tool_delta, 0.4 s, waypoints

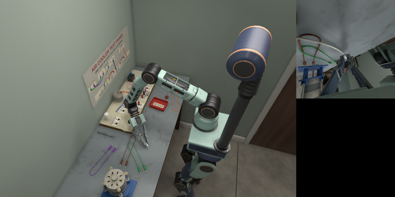R -40 1200 756, 36 62 -70, 88 0 47, 11. Base. Camera 1245, -1 72 69, 100 2 0

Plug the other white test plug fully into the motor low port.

R478516422494521495489 B500500500
